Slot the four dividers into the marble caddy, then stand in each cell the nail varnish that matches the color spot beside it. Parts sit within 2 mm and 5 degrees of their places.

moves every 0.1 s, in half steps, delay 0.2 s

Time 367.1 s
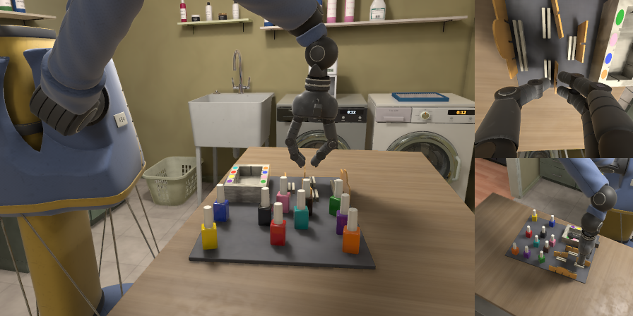C517 R544568471491600504402491520012t500482676i515517678m485516678e467450402

R497490502
R497482502
R490484506500498500500
R485494507498498501500
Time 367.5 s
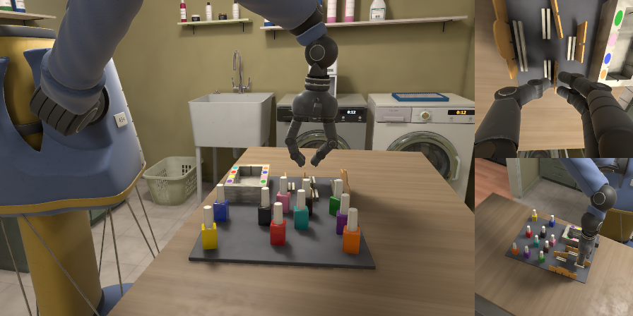C517 R544567471491600504402491520012t500482676i515517678m485516678e467449402

R487504506498498501500
R493510504
hold
hold
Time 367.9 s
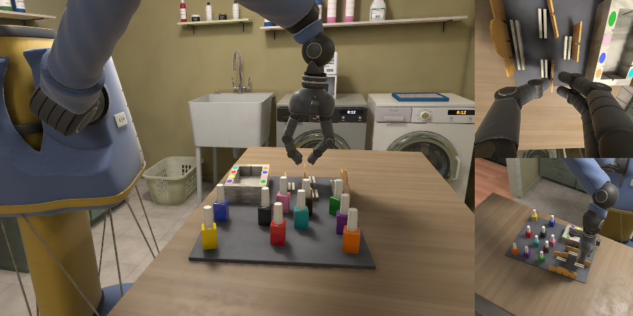C517 R542567472491600503402490518012t500482676i515517678m485516678e467448402

hold
R498504501
R498514501497500499500
R499524503
R498528504
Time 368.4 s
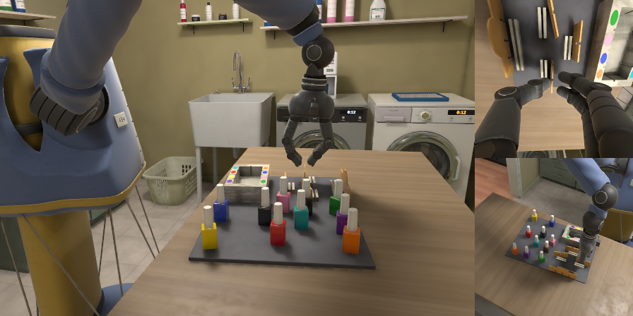C517 R542569471491600503402490518012t500482676i515517678m485516678e467449402

R498524501
R498514501
R498506501
hold
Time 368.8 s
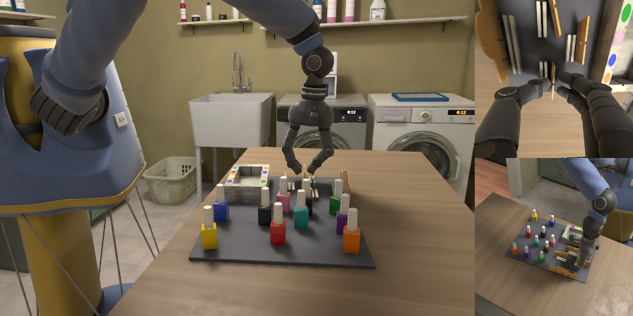C517 R542575471491600502402491518012t500482676i515517678m485516678e469451402

hold
hold
Rt500504500i500495500m500495500
hold
Rt500505500i500494500m500495500
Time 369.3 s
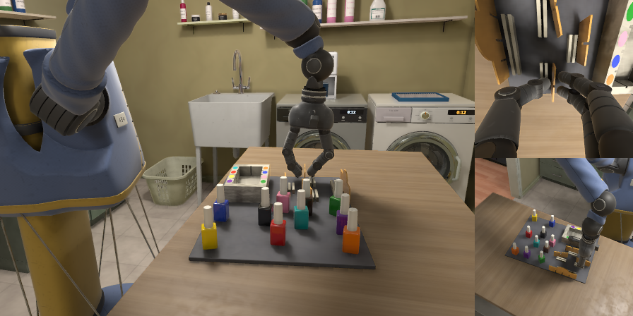C517 R542575471491600502402491518009t500484676i515515678m485515678e470451402

Rt500505500i500494500m500495500
Rt500504500i500494500m500495500
Rt500499500i500499500m500498500
Rt500507497i500494497m500495497
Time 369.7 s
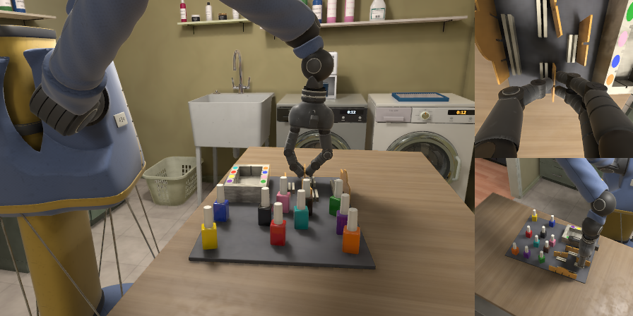C517 R542575471491600502402491518000t500488677i515510679m485510679e470451402

Rt500515492i500489494m500489494
Rt500521489i500485492m500485493
hold
R497490502
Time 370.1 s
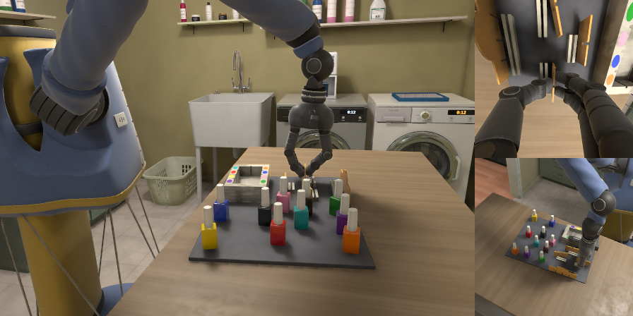C517 R542575471491600502402491518000t500489676i515508678m485509677e470451402

R497476502500502500500
R487458498500512500500e483496484
R470444490500530500500
R455440480502548499500
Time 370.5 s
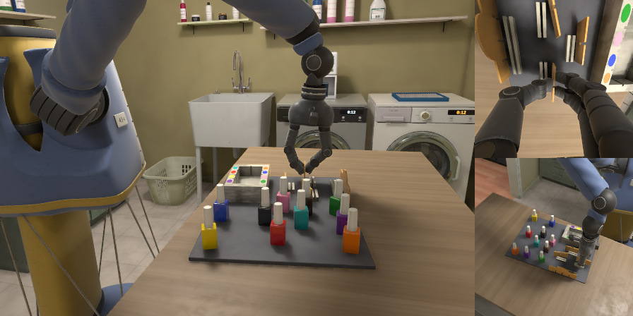C517 R541571471491600503403491522000t500489675i515508677m485509677e467450401

R443448476502560499500
R437464473503566501500
R437474473503570501500
R437482473503570501500e429516440
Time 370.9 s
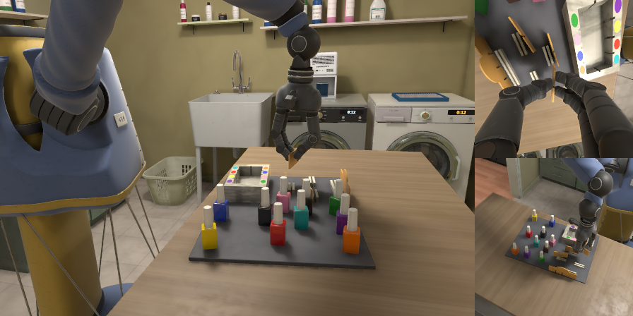C517 R531561466494600507419491558000t500489675i515508677m485509677e454451389

R438486474502568499500e428512447
R436488476500568500500e432524445
R435492474500568500500e437538442
R437498473500568500500e441544445
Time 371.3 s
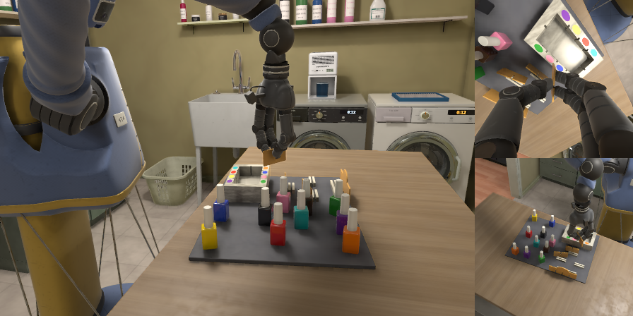C517 R518558461500599510457491590000t500489675i515508677m485509677e439454377

R443502476499564498500e448542449
R449506482500554500500e455528464
R459510487500542500500e460508480
R474514492500528500500e470496493
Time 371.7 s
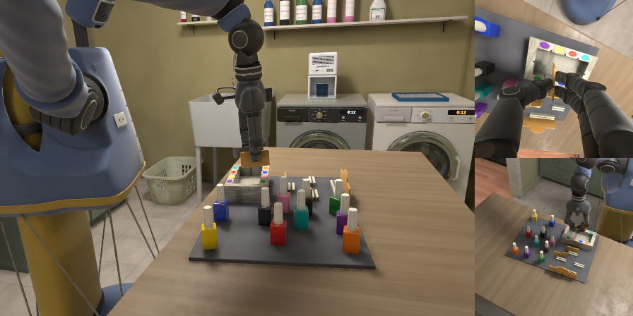C517 R506559455506599510502490600000t500489675i515508677m485509677e427462367

R489518497e486494499
R496516500e497496502
R498506501498500501500e499500498
hold
